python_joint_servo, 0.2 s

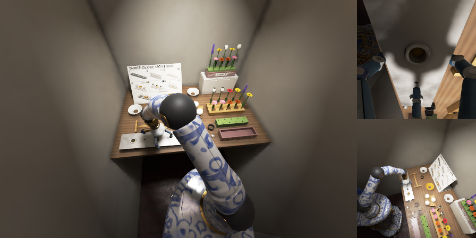R joints -52 43 -1 97 -11 48 72, 383 332 46, 4 -20 -98, 97 -22 9, 106, tips 0 -68 147, 56 34 146, -42 25 148. Torso joints 555. Base. Camera 14 165 754, 61 11 -79, 17 -98 0
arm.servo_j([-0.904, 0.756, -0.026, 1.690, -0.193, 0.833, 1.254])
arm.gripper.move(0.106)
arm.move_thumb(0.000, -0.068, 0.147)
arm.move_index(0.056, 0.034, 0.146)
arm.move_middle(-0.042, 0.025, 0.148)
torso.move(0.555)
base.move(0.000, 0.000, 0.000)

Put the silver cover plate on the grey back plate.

arm.servo_j([-0.901, 0.759, -0.024, 1.693, -0.190, 0.823, 1.253])
arm.gripper.move(0.099)
arm.move_thumb(0.000, -0.062, 0.148)
arm.move_index(0.051, 0.025, 0.147)
arm.move_middle(-0.048, 0.028, 0.148)
